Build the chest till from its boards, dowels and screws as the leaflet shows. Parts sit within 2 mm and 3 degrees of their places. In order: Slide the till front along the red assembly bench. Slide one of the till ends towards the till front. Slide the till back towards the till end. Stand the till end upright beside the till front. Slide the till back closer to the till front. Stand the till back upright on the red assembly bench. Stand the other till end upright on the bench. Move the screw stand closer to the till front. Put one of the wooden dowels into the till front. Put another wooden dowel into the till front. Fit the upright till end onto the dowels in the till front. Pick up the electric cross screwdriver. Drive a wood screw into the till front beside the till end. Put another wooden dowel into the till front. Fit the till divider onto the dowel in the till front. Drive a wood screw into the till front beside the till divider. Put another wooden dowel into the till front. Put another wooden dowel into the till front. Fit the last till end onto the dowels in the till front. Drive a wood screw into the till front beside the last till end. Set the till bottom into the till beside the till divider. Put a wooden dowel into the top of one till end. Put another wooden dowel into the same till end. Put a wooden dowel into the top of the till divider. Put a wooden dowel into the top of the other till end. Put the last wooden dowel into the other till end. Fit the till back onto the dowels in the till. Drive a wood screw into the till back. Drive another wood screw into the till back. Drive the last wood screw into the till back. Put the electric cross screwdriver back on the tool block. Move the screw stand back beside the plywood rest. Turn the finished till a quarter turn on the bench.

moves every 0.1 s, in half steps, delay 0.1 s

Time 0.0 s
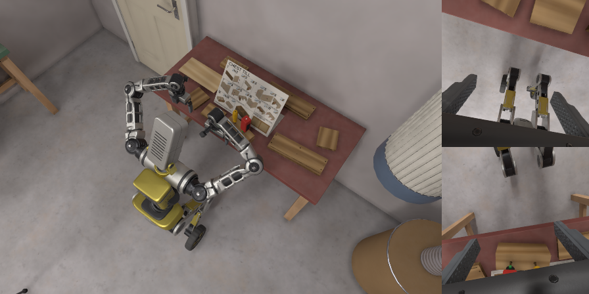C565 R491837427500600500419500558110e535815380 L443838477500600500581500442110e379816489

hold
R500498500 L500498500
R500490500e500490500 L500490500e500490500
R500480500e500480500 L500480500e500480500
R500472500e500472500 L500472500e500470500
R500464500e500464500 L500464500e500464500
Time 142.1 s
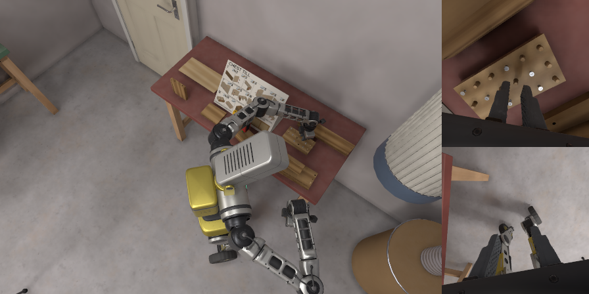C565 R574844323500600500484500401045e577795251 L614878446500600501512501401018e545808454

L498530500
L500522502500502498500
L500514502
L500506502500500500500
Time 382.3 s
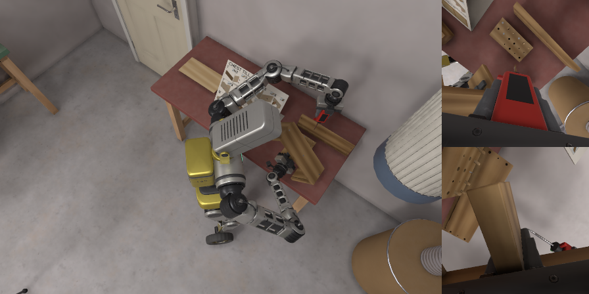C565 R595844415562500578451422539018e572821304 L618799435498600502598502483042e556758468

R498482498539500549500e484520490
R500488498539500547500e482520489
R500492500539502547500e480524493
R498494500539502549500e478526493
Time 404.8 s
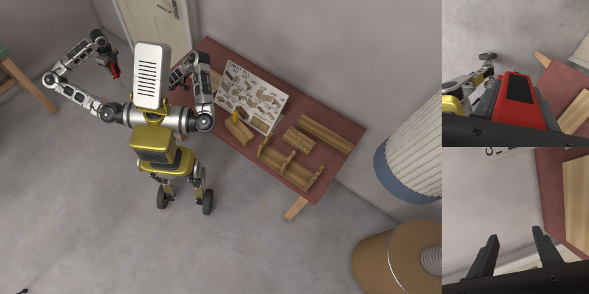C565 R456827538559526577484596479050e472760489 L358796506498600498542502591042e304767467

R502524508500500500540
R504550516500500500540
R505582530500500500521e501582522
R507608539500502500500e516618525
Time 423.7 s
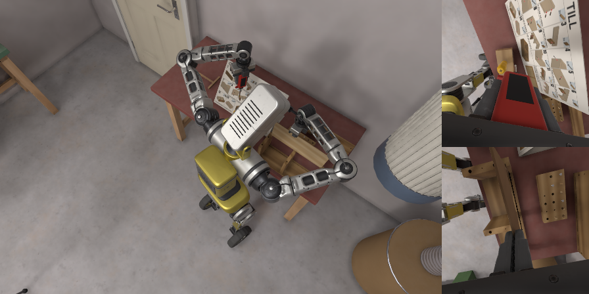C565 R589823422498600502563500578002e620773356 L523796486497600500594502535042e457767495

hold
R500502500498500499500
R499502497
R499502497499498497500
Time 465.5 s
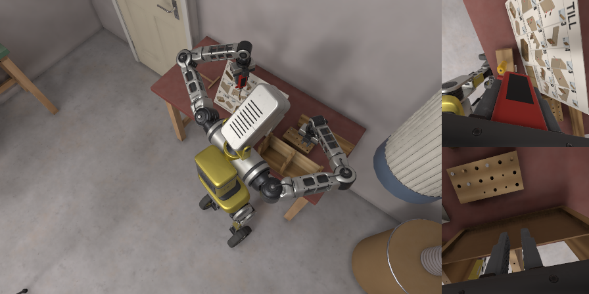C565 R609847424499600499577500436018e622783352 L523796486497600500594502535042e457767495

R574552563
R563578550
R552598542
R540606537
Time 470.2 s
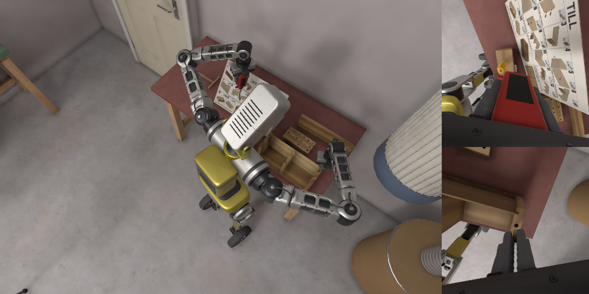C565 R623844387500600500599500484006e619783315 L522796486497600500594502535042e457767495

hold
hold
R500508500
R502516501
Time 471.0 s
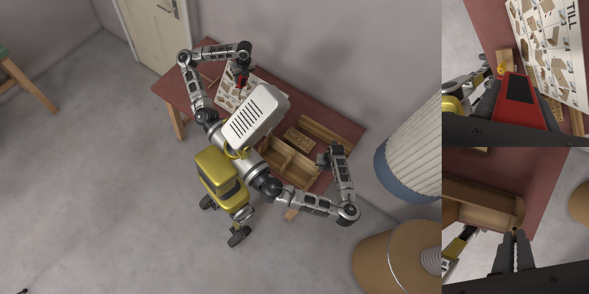C565 R624850386500600500599500485006e619785315 L523796486497600500594502535042e457767495

R499516502
R499510502
hold
hold
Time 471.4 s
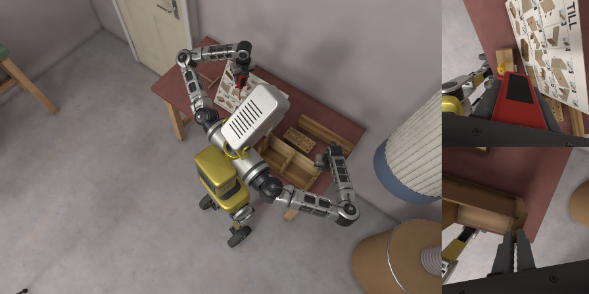C565 R624852386500600500599500485006e619786316 L522796486497600500594502535042e457767495

hold
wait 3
R503502499498500499515
R503502499499500497510
R503502499501500498500
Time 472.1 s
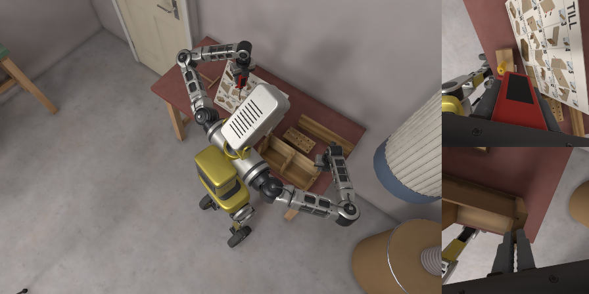C565 R624853386500600499599499485021e619786316 L522796486497600500594502535042e457767495

hold
R498496499
R498490499
R500482500
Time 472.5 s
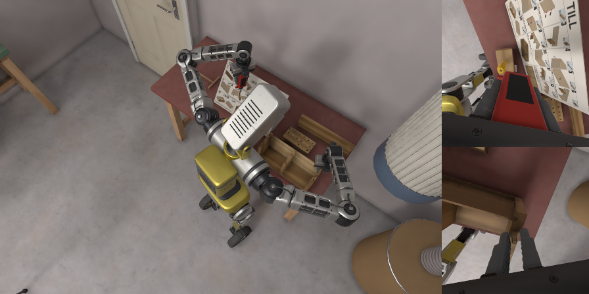C565 R624852386501600500599499485016e619786315 L523796486497600500594502535042e457767495

R500478500
R500480500
R500488500
hold
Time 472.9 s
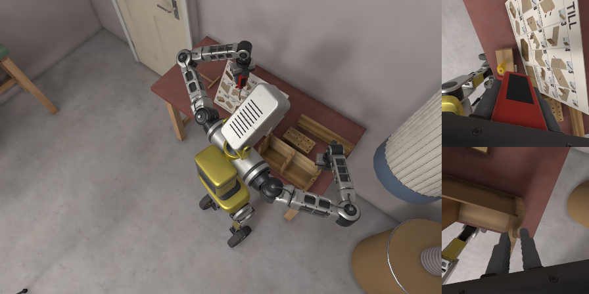C565 R624848386501600500599499485016e619785315 L523796486497600500594502535042e457767495

hold
R500500500500500500484
hold
hold
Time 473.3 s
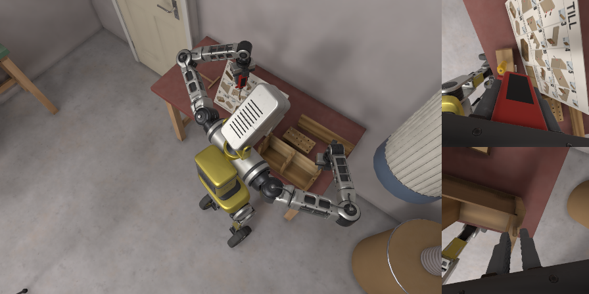C565 R624848386501600500599499485001e619785315 L523796486497600500594502535042e457767495

hold
R500502500
R502506501
R503514499
R501522498
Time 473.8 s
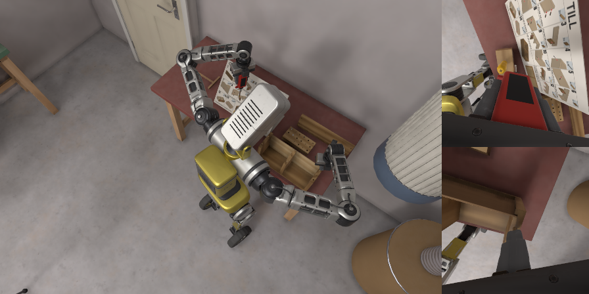C565 R624848387501600500599499485000e619785315 L523796486497600500594502535042e457767495

R501530498
R499538497
R500542496
R500542496
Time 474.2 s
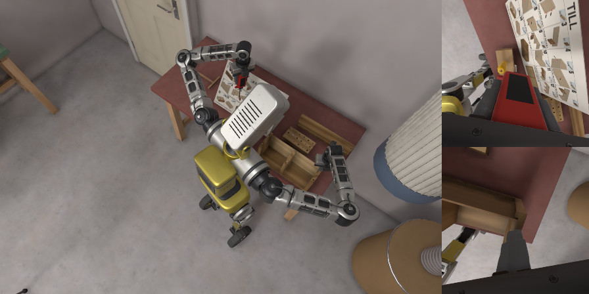C565 R624851387501600501599499485000e619786316 L522796486498600500594502535042e457767495

R499540494
R500540493
hold
hold
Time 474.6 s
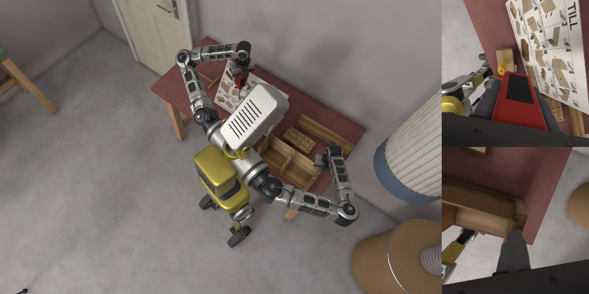C565 R624853387502600501599498485000e619787316 L522796486498600500594502535042e457767495

hold
R500532488
R502524489
R502508489e501494498
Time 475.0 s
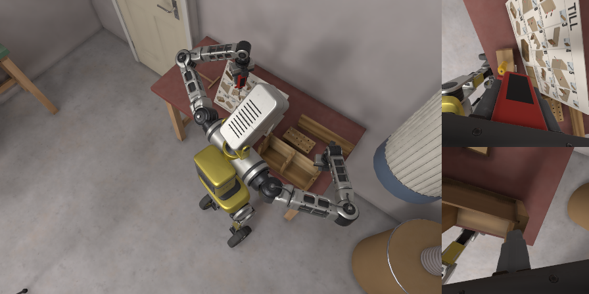C565 R624853388501600501599499485000e619787316 L522796486498600500594502535042e457767495

R500490493496502502500
R495474516497506501500
R488466549500510500518
R483476584500516500500
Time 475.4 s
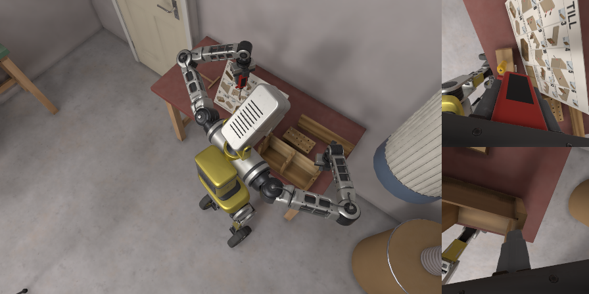C565 R623849390500600500598500482000e620784321 L523796486497600500594502535042e457767495

R478490609501522498500
R472498619500524500500e510496620
R468498622500526500500e499496622
R470500623501526498500e487500622
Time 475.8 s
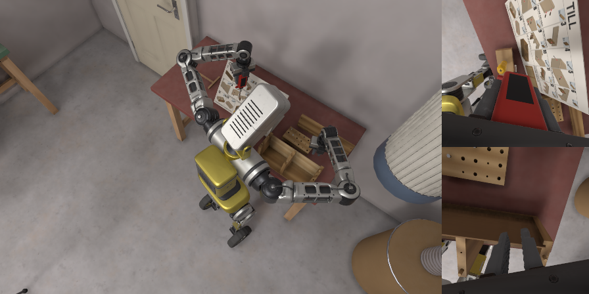C565 R619847410500600499595500468018e623784339 L523796486497600500594502535042e457767495

R475502622501524498500e475502622
R476508617503524499500
R477524608503522499500
R481556590500518500500
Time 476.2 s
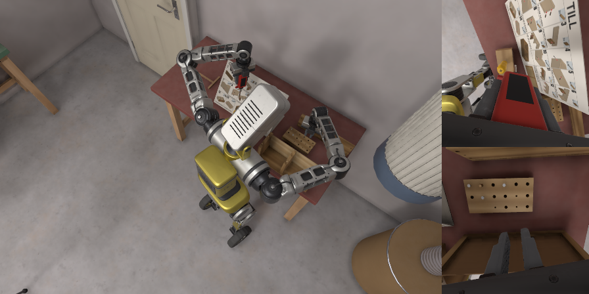C565 R612848437500600499587499450018e618784366 L523796486497600500594502535042e457767495

R487584572501516498500
R490600560503514499500
R492602550503510499500
R495582537501508498500
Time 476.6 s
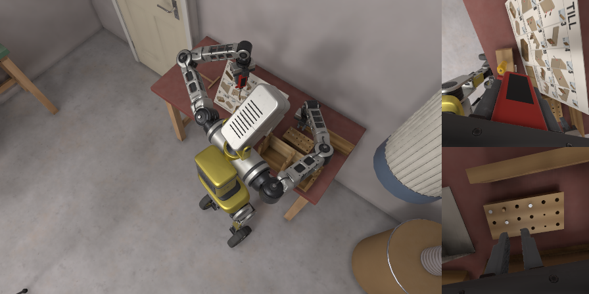C565 R608864455500600499580500439018e607795385 L523796486497600500594502535042e457767495

R497554524
R501528510501502498500
hold
hold
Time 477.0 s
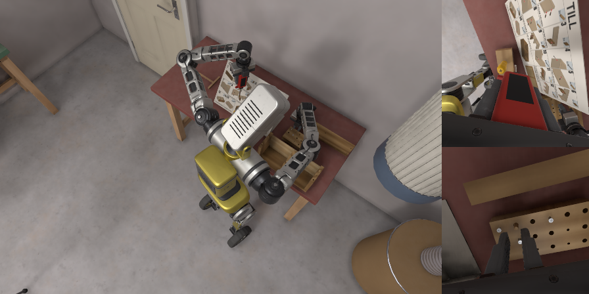C565 R607877461500600499577500436018e598803392 L522796486497600500594502535042e457767495

hold
hold
hold
R502502501
hold
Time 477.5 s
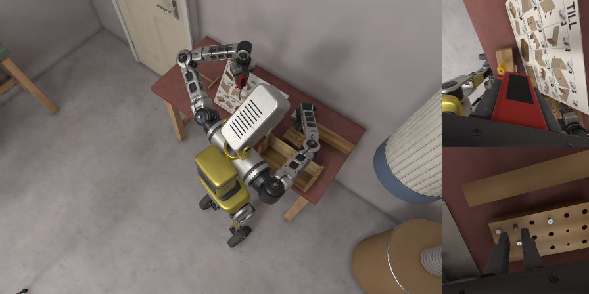C565 R607877461500600499577499436018e598803392 L523796486497600500594502535042e457767495

hold
hold
R500506500
R500514500
R498524499
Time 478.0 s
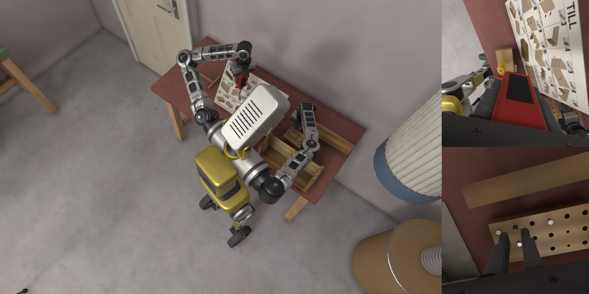C565 R607878461500600499577499436018e597804393 L523796486497600500594502535042e457767495

R500530500
R500528500
R499522502
R500512500
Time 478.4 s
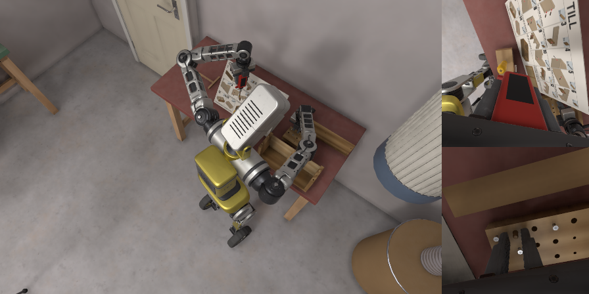C565 R607884461500600499577499436018e594807394 L523796486497600500594502535042e457767495

R501506498
hold
hold
R500500500502500501482
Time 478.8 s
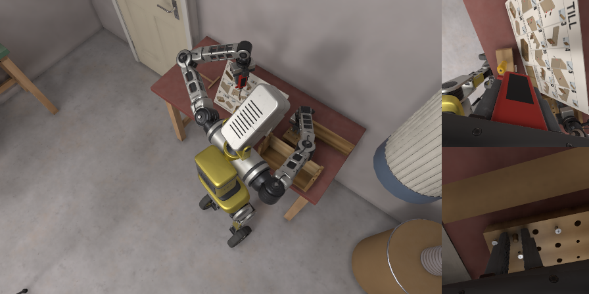C565 R608885461500600499577499436018e594807394 L523796486497600500594502535042e457767495

hold
R500500500
hold
hold
hold
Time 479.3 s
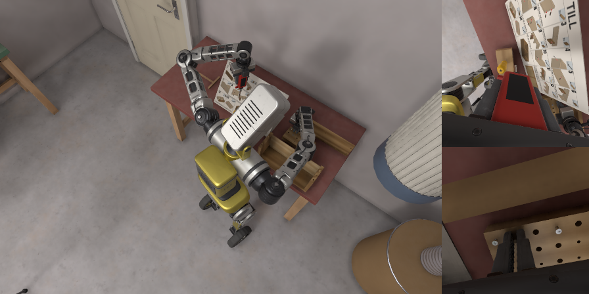C565 R607885461500600500577500436006e594807394 L523796486497600500594502535042e457767495

R500494500
R500484500
R500466496
R503448488
R506428468500496500500
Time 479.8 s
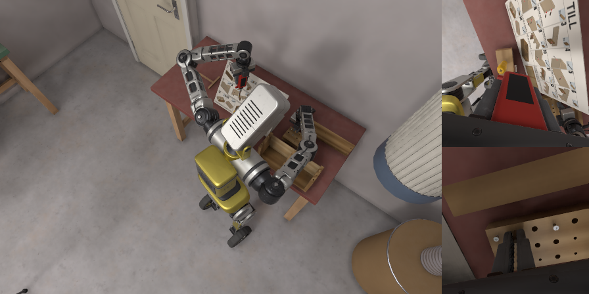C565 R607881461500600500577500436006e597805392 L523796486497600500594502535042e457767495

R505414447500494500500
R505408428499494502500
R506406419497492501500
R506406419497490501500
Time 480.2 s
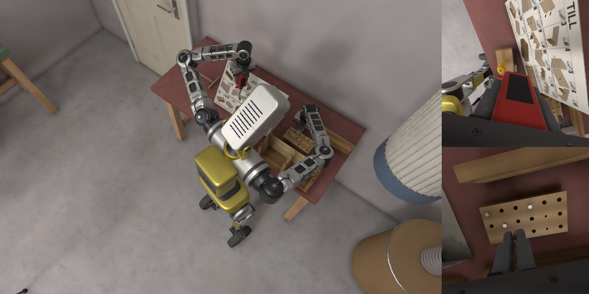C565 R609861448501600501580500440006e614790374 L523796486497600500594502535042e457768495

R506406419499490502500
R507412414499492502500
R508424405497492501500
R508448394497488501500
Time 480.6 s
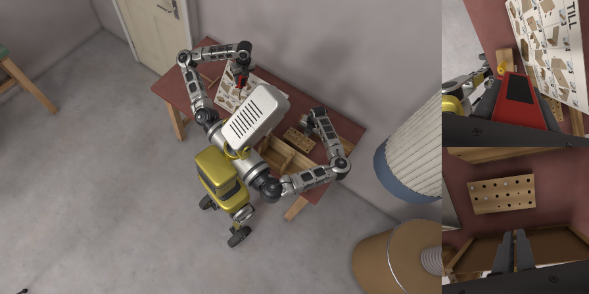C565 R610841429501600501584500445006e621780355 L523796486497600500594502535042e457768495

R507472384499486502500
R509488378499486502500
R508496375497486501500e492498374
R508502375497478501500e480504374
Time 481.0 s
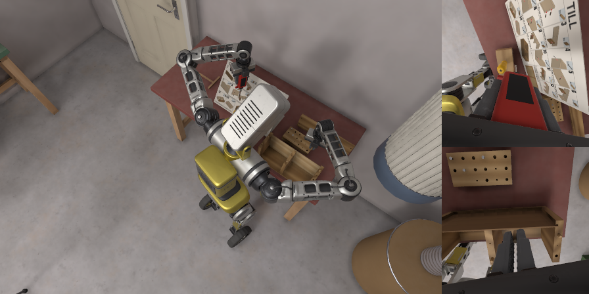C565 R612835407501600501588500453006e622779335 L523796486497600500594502535042e457768495

R506508378499470502500e468512378
R506524397499464502500
R504540422497464501500
R504542453497476501500
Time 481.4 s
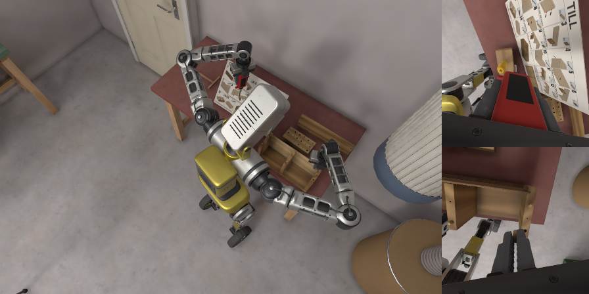C565 R614838379500600501597500476006e615783305 L522796486497600500594502535042e457768495

R504536479500488500500
R502522494500494500500
R501510498
hold
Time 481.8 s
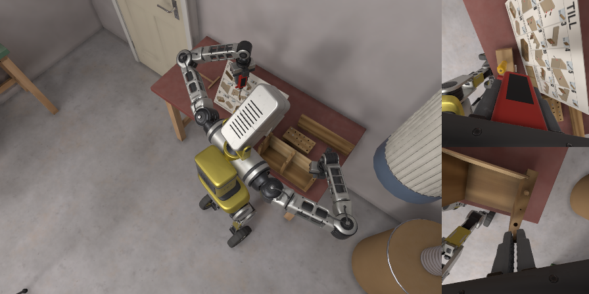C565 R614845375500600500599500485006e613784303 L523796486497600500594502535042e457768495

hold
hold
R500506500
R500512500
R500520500500502500500
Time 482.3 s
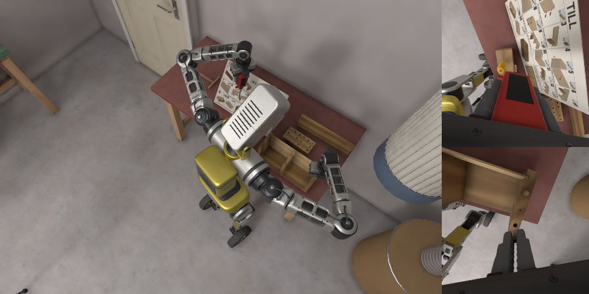C565 R614846374500600500599500485006e613785303 L523796486497600500594502535042e457768495

R501524503
R502524501
R500520500
R500516500
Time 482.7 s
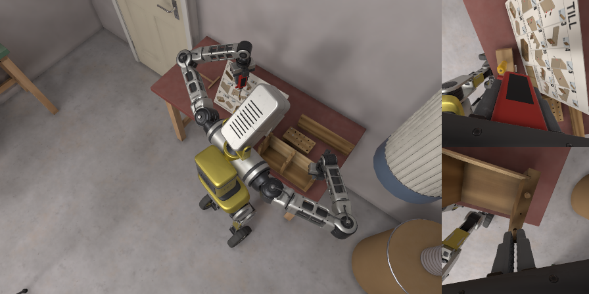C565 R614851375500600500599500484006e614786304 L523796486497600500594502535042e457768495

R500510500
R502506501
hold
hold
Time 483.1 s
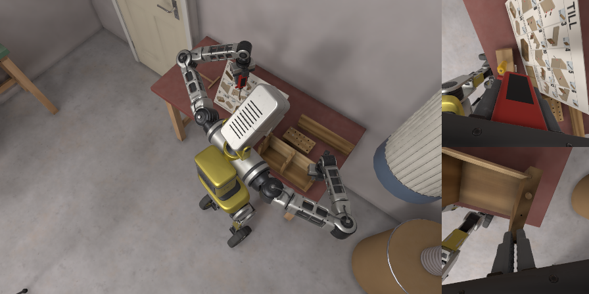C565 R614853375500600500599500484006e614787304 L522796486497600500594502535042e457767495

hold
hold
hold
hold
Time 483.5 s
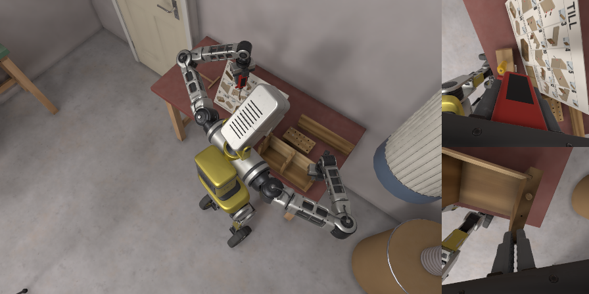C565 R614853375500600500599500484006e614787304 L522796486497600500594502535042e457768495

R501502498500500500514
R501502498500500500510
hold
hold
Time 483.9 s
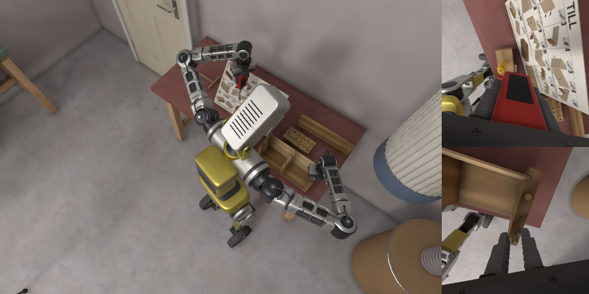C565 R614853375500600500599500484016e614787304 L523796486497600500594502535042e457768495

R500498500
R500490500
R500480500
R498474499
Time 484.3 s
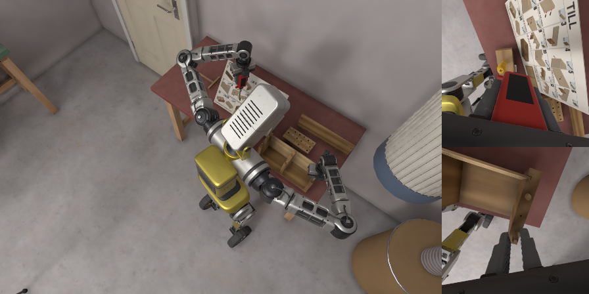C565 R614851375500600500599500484016e614786304 L523796486497600500594502535042e457768495

R498476499
R500486500
hold
hold
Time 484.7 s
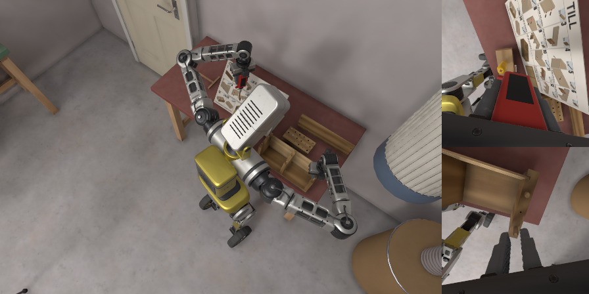C565 R614847375500600500599500484016e614786303 L523796486497600500594502535042e457768495

R500500500500500500484
hold
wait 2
R500502500
R501508498
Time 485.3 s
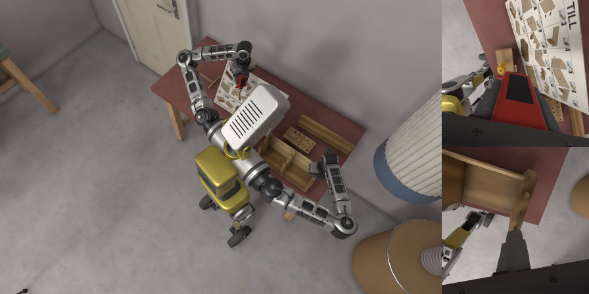C565 R614847375500600500599500484000e614786303 L523796486497600500594502535042e457768495

R501514498
R500522500
R500530500
R500534500
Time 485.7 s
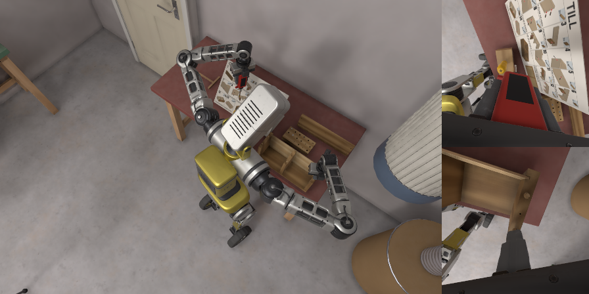C565 R615850375500600500599500484000e614786303 L522796486497600500594502535042e457767495

R498540499e503504502
R500540496
R500540496
hold
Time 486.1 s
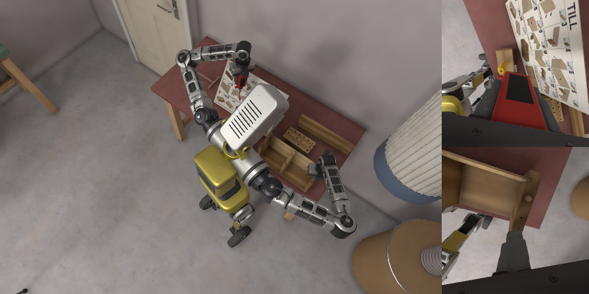C565 R615853375501600501599499484000e614786304 L522796486498600500594502535042e457767495

hold
R499534497
hold
hold
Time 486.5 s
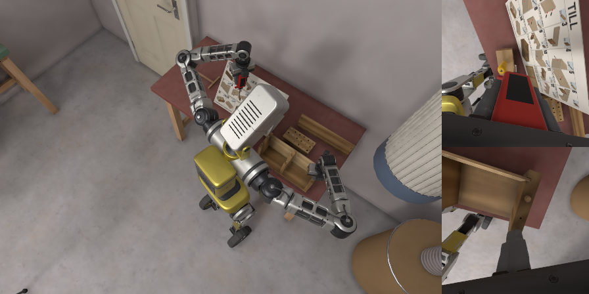C565 R615853375501600500599499484000e614786304 L522796486498600500594502535042e457768495

R498528496
R498518496
R498502496
R498482499500504500500
R504460512500518500500
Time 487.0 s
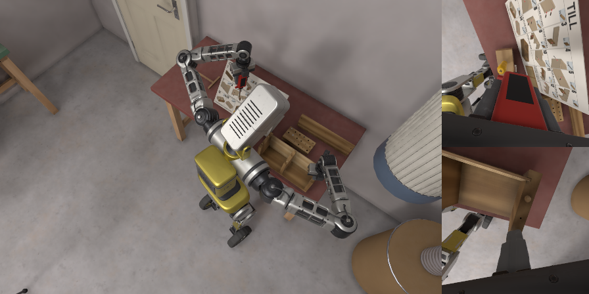C565 R615853375500600500599500484000e614787304 L522796486497600500594502535042e457768495

R510448530502534501500
R516452550502556501500
R520460565500574500500
R523464572500580500500e524476570
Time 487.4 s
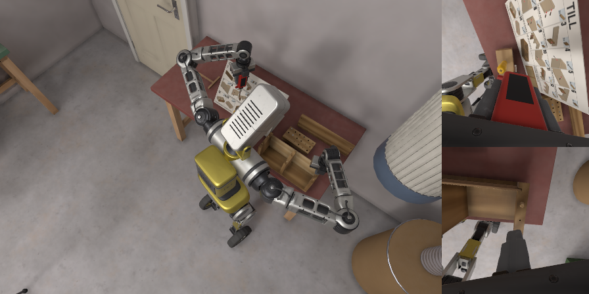C565 R617842383500600500588500452000e618783313 L523796486497600500594502535042e457767495

R524464574500582500500
R521464575500584500500
R518466576500584500500
R522464573500582500500
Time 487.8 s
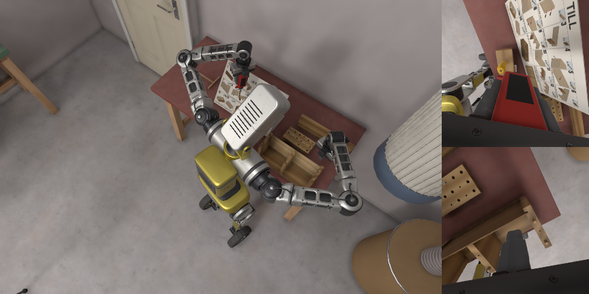C565 R621835398500600500549500413000e621779326 L523796486497600500594502535042e457767495

R523464572501582498500
R525464573501584498500
R527464574500584500500e491474577
R526466571500582500500
